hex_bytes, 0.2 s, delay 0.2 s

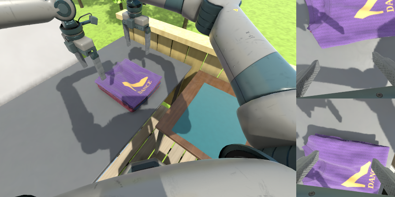R -60 391 628, 0 100 0, 80 0 -60, 128. L -260 387 430, 0 100 0, 80 0 -60, 128. Base. Head -12 55. Camera 1419, 0 82 57, 100 0 0

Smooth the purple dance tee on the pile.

done
